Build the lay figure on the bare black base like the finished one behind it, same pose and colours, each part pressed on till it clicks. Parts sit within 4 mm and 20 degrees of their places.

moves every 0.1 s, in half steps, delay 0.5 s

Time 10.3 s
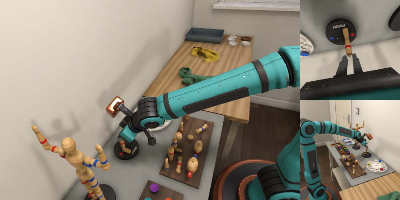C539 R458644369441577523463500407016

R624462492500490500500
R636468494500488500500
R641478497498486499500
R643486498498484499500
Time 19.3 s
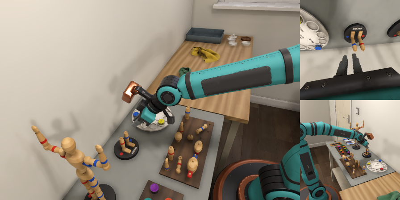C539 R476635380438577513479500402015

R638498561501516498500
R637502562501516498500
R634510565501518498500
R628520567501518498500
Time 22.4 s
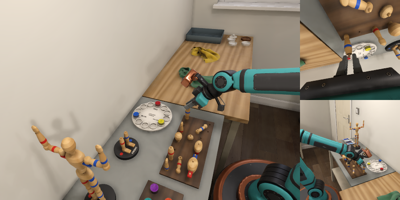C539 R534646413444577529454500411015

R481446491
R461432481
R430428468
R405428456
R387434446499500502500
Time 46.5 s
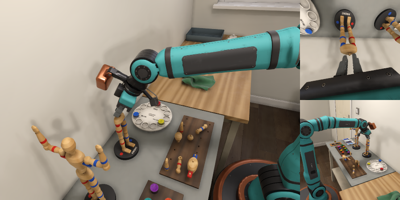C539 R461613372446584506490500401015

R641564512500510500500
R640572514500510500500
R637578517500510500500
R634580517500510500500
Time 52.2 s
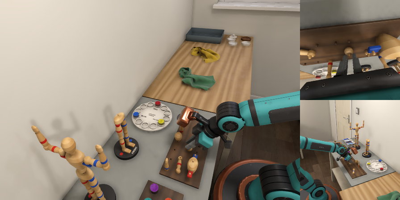C539 R528661367447584515473500404014

R496462499
R476434500
R453412502500498500500
R428400503
R409392503500496500500
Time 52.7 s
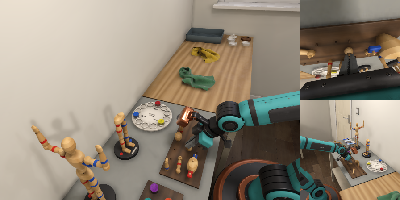C539 R528660367447584514473500404004

R398392501
R392390501502496501500
R390392501502496501500
R390392501
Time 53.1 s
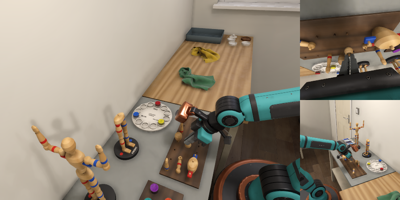C539 R525653367447584514474500404004

R388392500499496502500
R387394501499496502500
R384396504499496502500
R381402507502496501500
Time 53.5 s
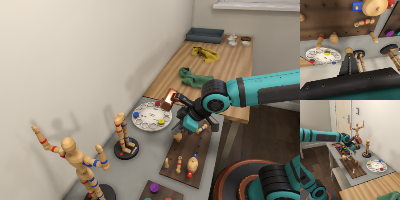C539 R509634368447584514475500403004

R377414512502496501500
R375428515502494501500
R383454517
R399478518
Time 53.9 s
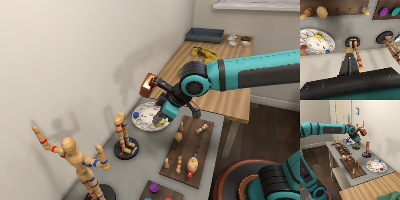C539 R491618368447584512477500403004

R427504516499498502500
R454518510
R478520507
hold
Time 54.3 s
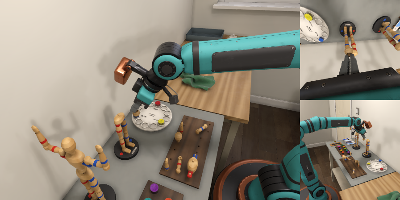C539 R472605370447584511480501402004

R499504502
hold
hold
hold
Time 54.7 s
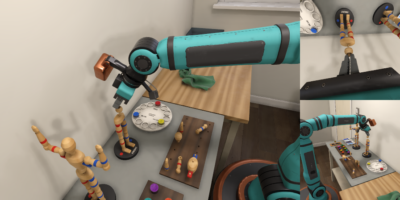C539 R460605372446584510481500402004

hold
hold
hold
R504496498
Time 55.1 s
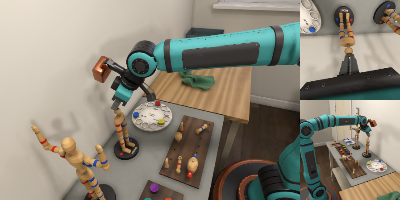C539 R459607372446584510481500402004

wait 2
R503500500
R503504500
R503506500
R503508500
R503510500
R503512500
R503512500
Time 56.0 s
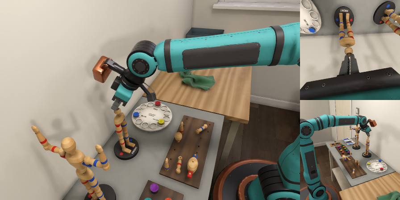C539 R459607372446584510481500402004

R503512500
R502512501
R502512501
R500516500
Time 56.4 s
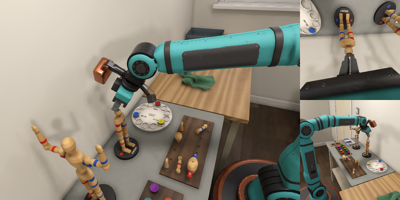C539 R459608372446584510481500402004

R500522500
hold
R500498500500500500500
hold
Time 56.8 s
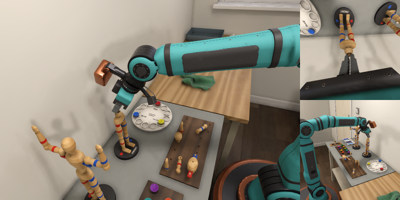C539 R459610372446583510481500402004

hold
hold
R504496498500500500500
hold
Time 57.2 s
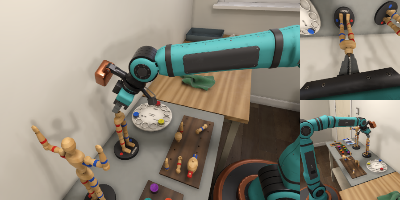C539 R459610372445583510481500402005

R503498500500500500511
hold
R503496500
R508486499
R515470498
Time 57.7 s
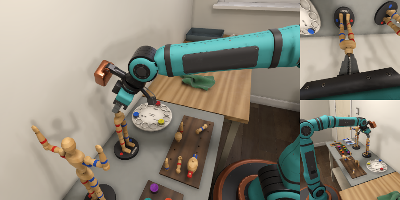C539 R459610372445583510481500402004

R529460494
R544460486500500500512
R566478476500498500500
R590504465
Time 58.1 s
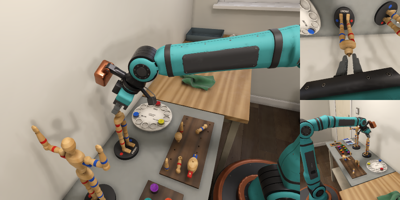C539 R459610372446583510481500402015

R606532455502494501500
R616556447502490501500
R617574446502488501500
R616584445499486502500
